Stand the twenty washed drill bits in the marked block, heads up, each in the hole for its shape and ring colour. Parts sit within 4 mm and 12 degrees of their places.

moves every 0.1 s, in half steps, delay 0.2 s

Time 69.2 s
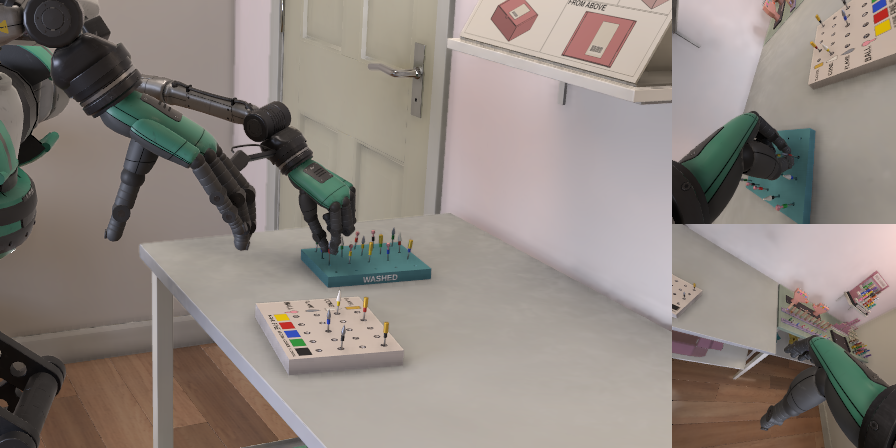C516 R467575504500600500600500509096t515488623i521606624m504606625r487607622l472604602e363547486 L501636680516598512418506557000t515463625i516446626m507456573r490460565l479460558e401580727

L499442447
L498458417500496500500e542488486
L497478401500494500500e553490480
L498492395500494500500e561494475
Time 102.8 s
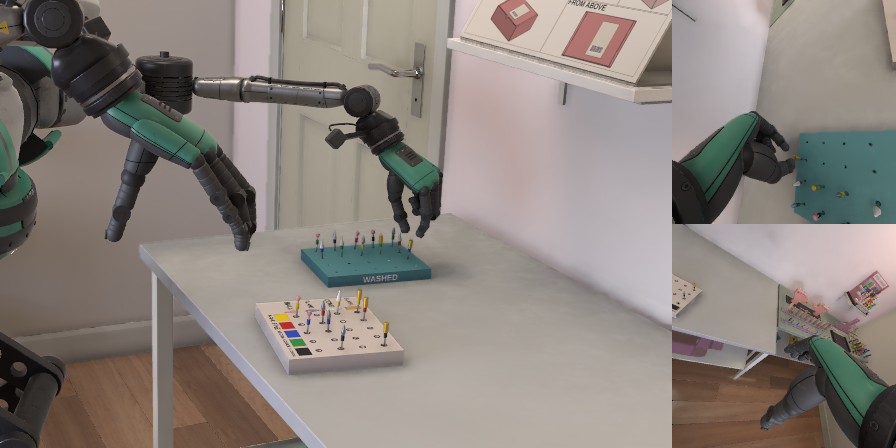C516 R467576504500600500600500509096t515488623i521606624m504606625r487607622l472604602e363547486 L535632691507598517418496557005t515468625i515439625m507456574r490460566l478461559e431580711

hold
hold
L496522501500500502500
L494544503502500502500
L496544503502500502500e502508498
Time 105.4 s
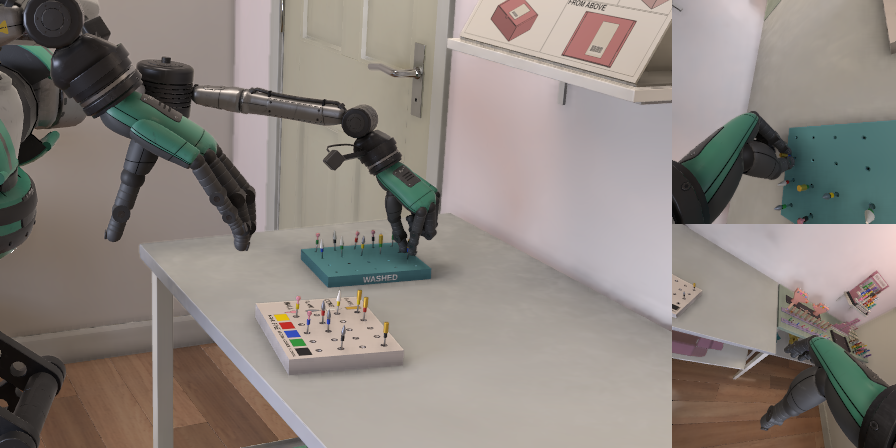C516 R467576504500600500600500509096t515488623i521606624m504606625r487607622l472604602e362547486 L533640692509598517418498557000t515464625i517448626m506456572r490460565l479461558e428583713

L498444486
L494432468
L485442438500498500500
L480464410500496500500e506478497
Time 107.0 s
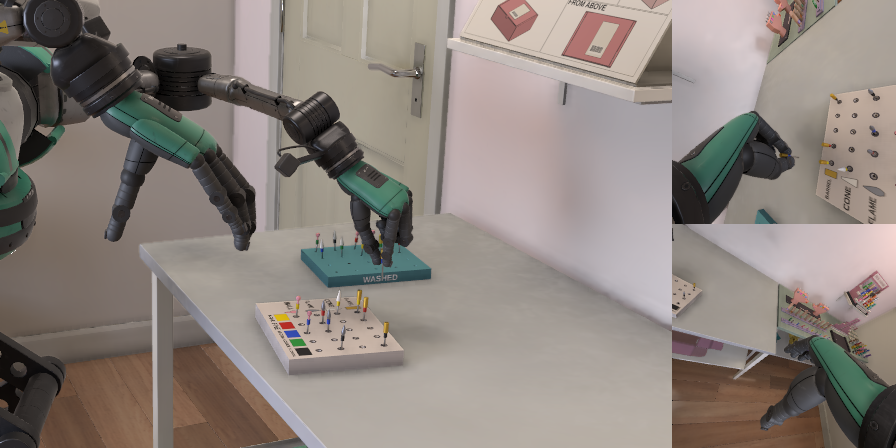C516 R467576504500600500600500509096t515488623i521606624m504606625r487607622l472604602e362547486 L520625626513598517413504548000t515464625i517448626m507456572r490460565l479461558e443574697

L491542461500498500500
L497536484
L500520498
hold
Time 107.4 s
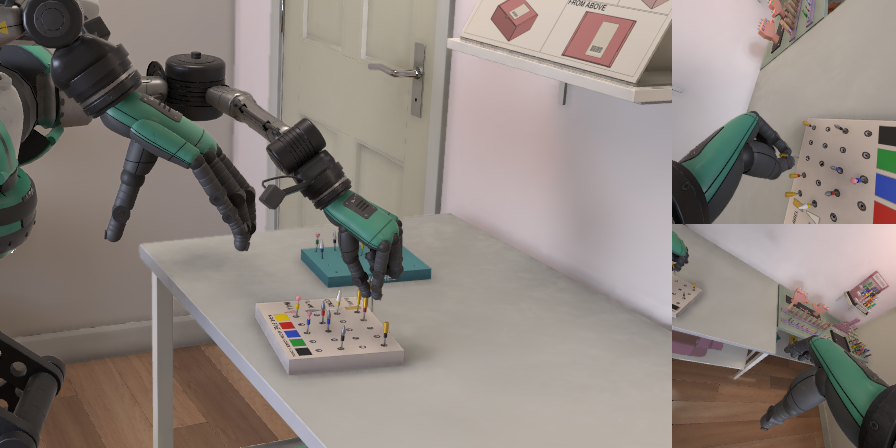C516 R467576504500600500600500509096t515488623i521606624m504606625r487607622l472604602e362547486 L517632614513598517412504547000t515464625i517448626m507456572r490460565l479461558e447578690

hold
L500498500
hold
hold
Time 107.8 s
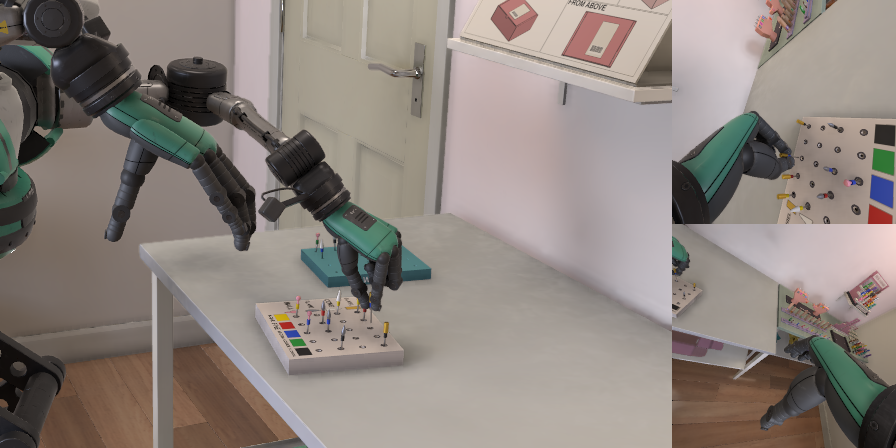C516 R467576504500600500600500509096t515488623i521606624m504606625r487607622l472604602e362547486 L517634613513598517412504547000t515464625i517448626m507456572r490460565l479461558e447578690

L500504500501500504500
L502510500501500508500
L502514500
L500512500
L500514500
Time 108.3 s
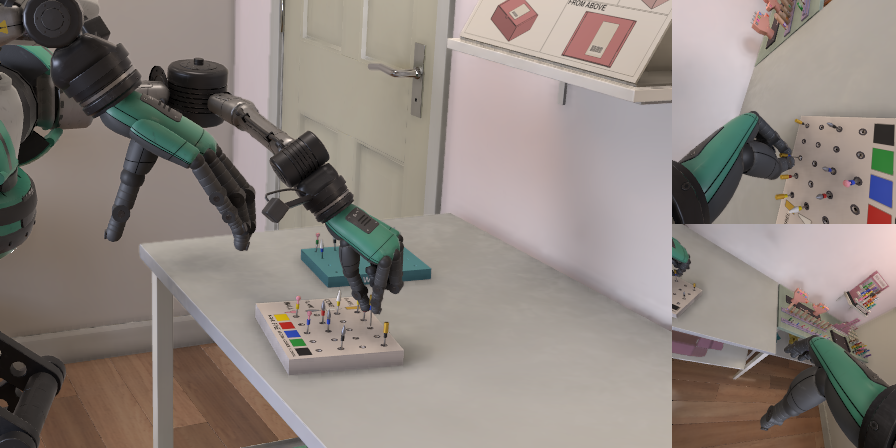C516 R467576504500600500600500509096t515488623i521606624m504606625r487607622l472604602e362547486 L517636613510598517412501547000t515464625i517448626m507456572r490460565l479461558e447579689

L500514500
L500510500
hold
hold
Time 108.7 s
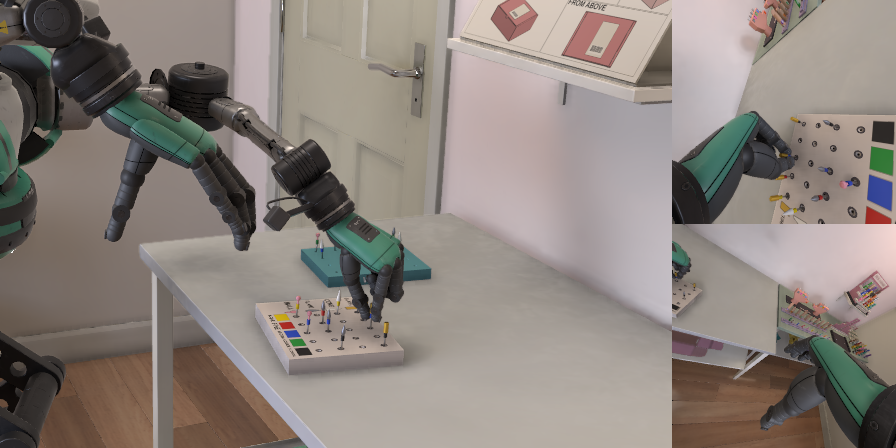C516 R467576504500600500600500509096t515488623i521606624m504606625r487607622l472604602e362547486 L517639613510598517412501547000t515464625i517448626m507456572r490460565l479461558e447580689

hold
Lt501498499i500499500
Lt500499500i500499500
Lt500501500
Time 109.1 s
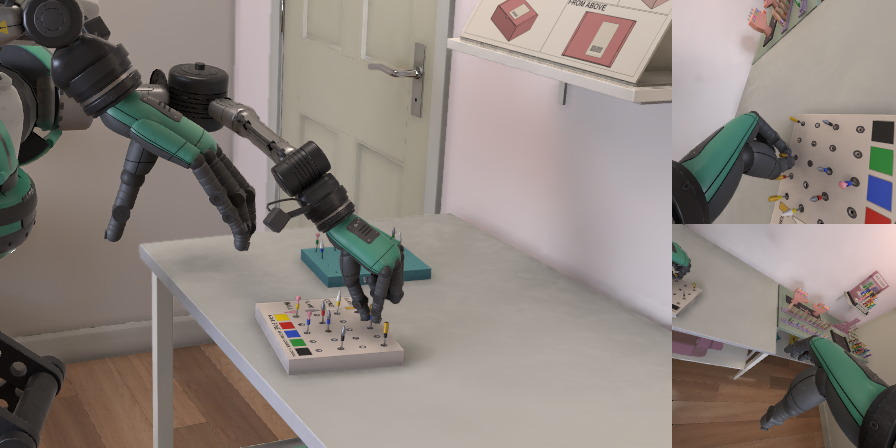C516 R467576504500600500600500509096t515488623i521606624m504606625r487607622l472604602e362547486 L517639613510598517412501547000t515464625i517448626m507456572r490460565l479461558e447580689

Lt500501500i500497501
Lt500502500i499496501
Lt500502500i499494501
Lt500505499i498490500m500500501r500500501
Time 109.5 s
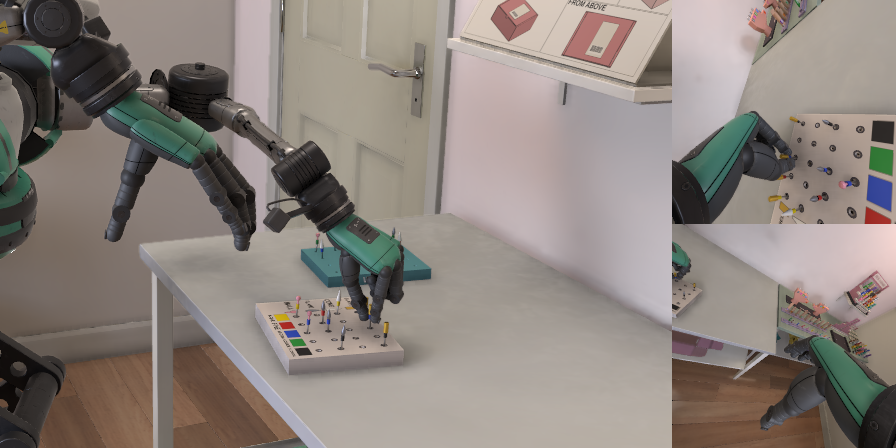C516 R467576504500600500600500509096t515488623i521606624m504606625r487607622l472604602e362547486 L517639613510598517412501547000t515466625i517447626m507456572r490460565l479461558e447580689

Lt500502499i499491500l500500501
Lt500500499m500500502
Li500498499
Lt500498500
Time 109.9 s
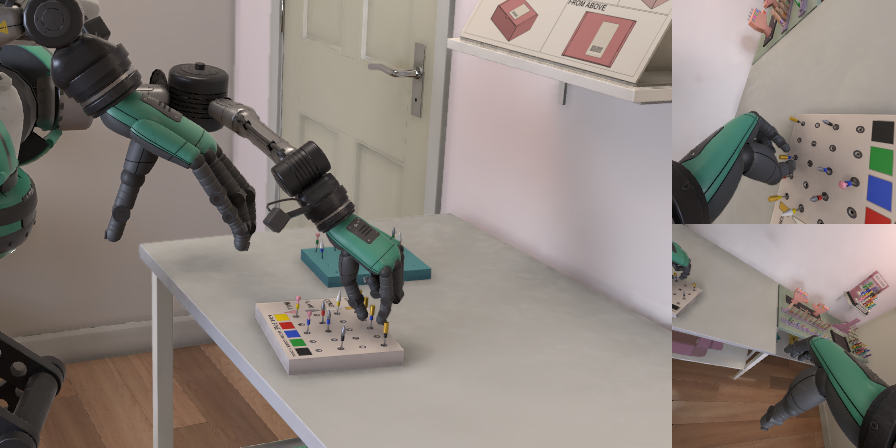C516 R467576504500600500600500509096t515488623i521606624m504606625r487607622l472604602e362547486 L517639613510598517412501547007t515469625i515439626m507456573r490460565l479461559e447580689

hold
L498490500
L498474500
L496456511500502500500
L490444534502506500500e484468533
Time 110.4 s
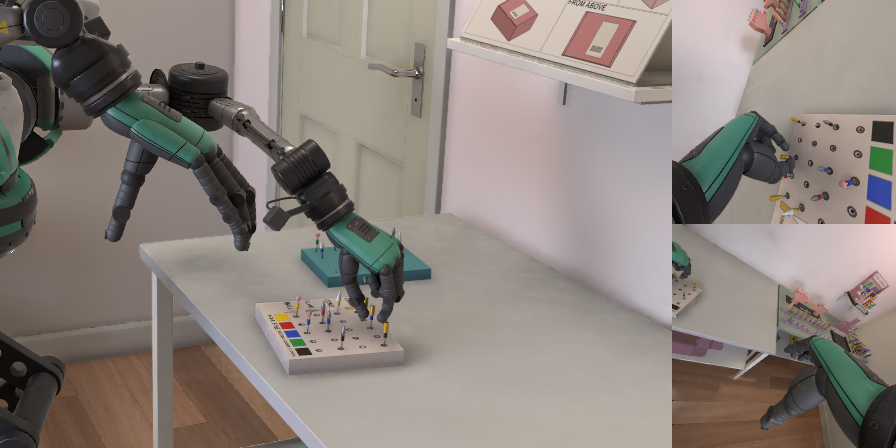C516 R467576504500600500600500509096t515488623i521606624m504606625r487607622l472604602e362547486 L517637614510598517412501547005t515468625i516439625m507456574r490460566l479461559e447579689

L483450564502512498500e466470559
L475472590504516497500
L472490606504520497500
L471500611504522499500
